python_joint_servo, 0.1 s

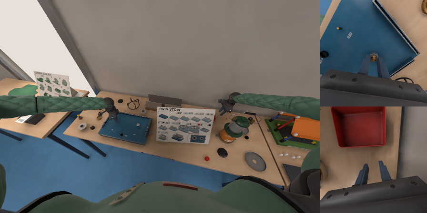R joints 69 65 -105 76 -82 52 -77, 729 -632 41, 2 14 -99, 99 -10 0, 30. L joints 79 53 -117 101 75 -57 -22, 693 337 78, 0 0 -100, 97 23 -1, 21. Torso joints 881. Base. Head -4 49. Camera 143 -8 857, 65 -4 -76, -7 -100 0
right.servo_j([1.200, 1.127, -1.837, 1.327, -1.423, 0.901, -1.340])
right.gripper.move(0.030)
left.servo_j([1.386, 0.925, -2.036, 1.767, 1.304, -0.996, -0.387])
left.gripper.move(0.021)
torso.move(0.881)
base.move(0.000, 0.000, 0.000)
head.move(-0.068, 0.848)

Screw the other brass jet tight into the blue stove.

left.servo_j([1.347, 0.934, -1.983, 1.767, 1.285, -1.029, 0.131])
